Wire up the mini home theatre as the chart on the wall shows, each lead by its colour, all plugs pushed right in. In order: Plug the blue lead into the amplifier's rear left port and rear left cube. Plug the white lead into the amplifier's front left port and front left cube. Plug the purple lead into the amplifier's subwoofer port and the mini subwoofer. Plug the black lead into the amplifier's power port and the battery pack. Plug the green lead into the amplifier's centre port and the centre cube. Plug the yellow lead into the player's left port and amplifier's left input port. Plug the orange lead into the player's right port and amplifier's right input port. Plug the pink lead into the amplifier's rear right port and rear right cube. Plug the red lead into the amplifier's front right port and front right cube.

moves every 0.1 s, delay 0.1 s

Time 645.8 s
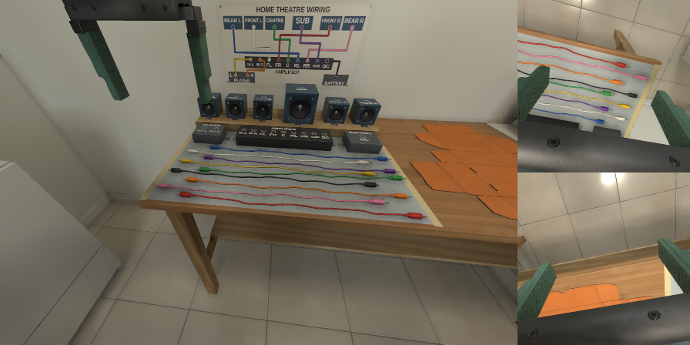C540 R633538267499600500400499510110e627493191 L468523316500600501400500509110e406497282 E506541

hold
R500497499e505504500 L500497499e501507507
R500490499e512507501 L500489499e503513514
R500482500e515504502 L499481500501500500500e504502511
R500477500e513498503 L499476500e503486502
R500476500e509493504 L500476500500500500500e503478497
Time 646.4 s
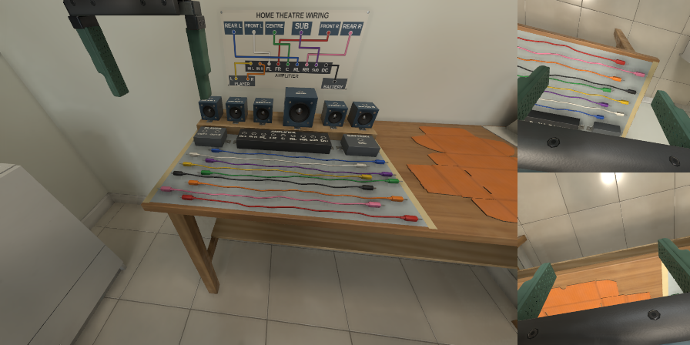C540 R633537268499600500400499510110e631500192 L468522317500600501400500509110e407505287 E506541

R500479500e507492504 L501479500e503479497
R500485501e507494503 L501486501e501483498
Re507500503 L500495502499500500500e500491500
hold
hold
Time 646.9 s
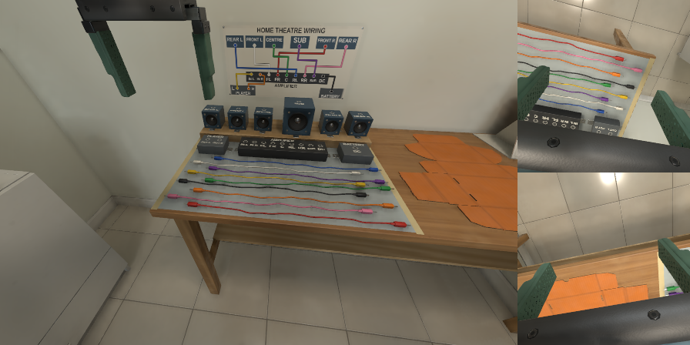C540 R633538271499600500400499510110e636506197 L469524320500600500400500509110e408504288 E506541

hold
R500499500
hold
B507499500
B520498499
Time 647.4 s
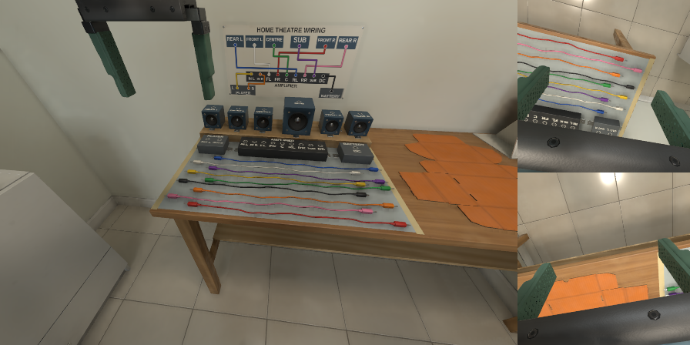C540 R633538271499600500400499510110e636506197 L469523320500600500400500509110e408504288 E506541

B534497499
B546497499
B554496499
B557495498
B556495498
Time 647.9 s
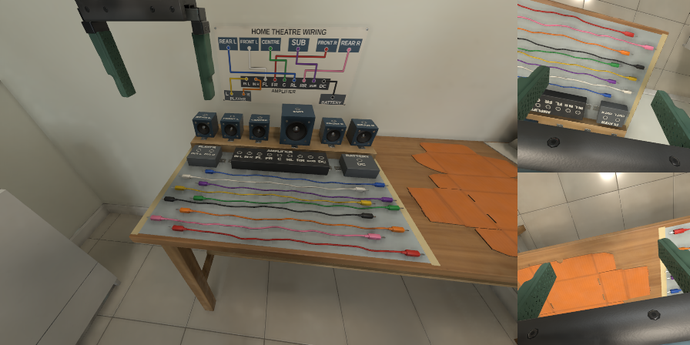C540 R634538271500600500400500510110e636506194 L469523320500600500400500509110e408504285 E506541

B551496499
B543497499
B531498499
B516499500
hold
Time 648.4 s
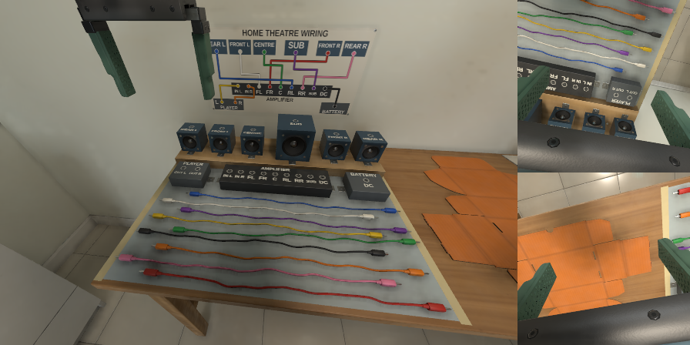C541 R633538271499600500400499510110e636506195 L469523320500600500400500509110e408504286 E506541

hold
hold
hold
hold
hold
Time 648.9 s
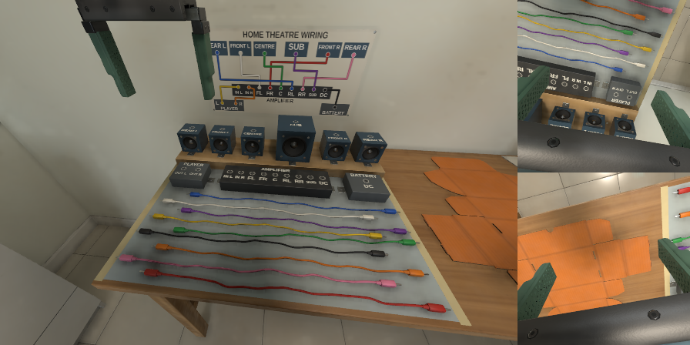C540 R633538271499600500400499510110e636506197 L469523320500600500400500509110e408504288 E506541

hold
E499499
E490493
E478485
E474482
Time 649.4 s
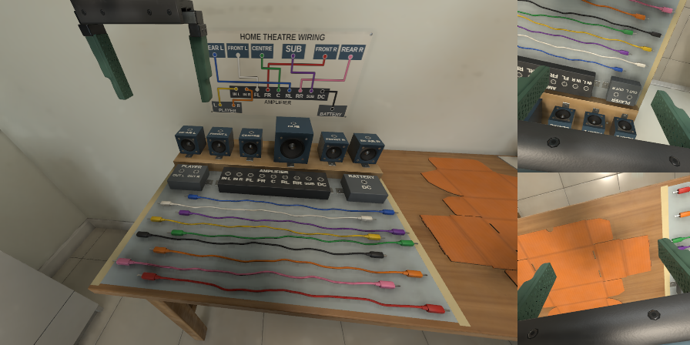C540 R633538273499600500400499508110e637507200 L467524319500600500400500507110e407504286 E505540

hold
hold
hold
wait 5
R500501501
R501502502501500500500
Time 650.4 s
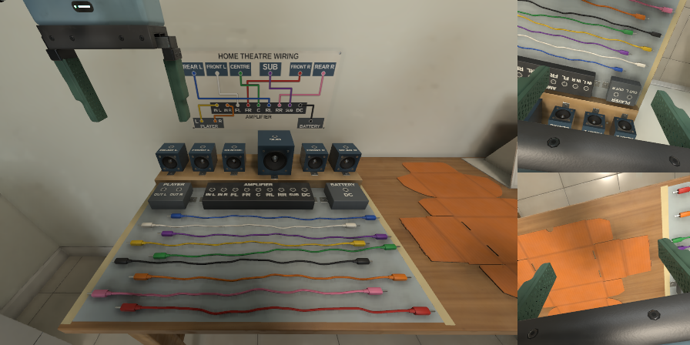C536 R629539283499600500400499500110e639508210 L460525316500600500400500499110e403506278 E500537

R502504504503499500500
R503506506504498500500e502504498
R504508509504498499500e501503498
R505510511505498499500e502505499
R505512513506497499500e503507498
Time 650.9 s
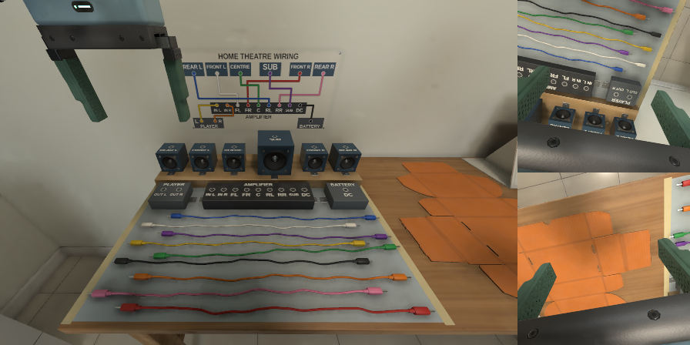C536 R630542286500600505400500497110e640509210 L460525316500600500400500499110e403506278 E500537

R505512514508496499500e504508498
R505514516509496499500e505511498
R505515519510495498500e504510498
R505515521511494497500e504511499
R504516522511493497500e505514499
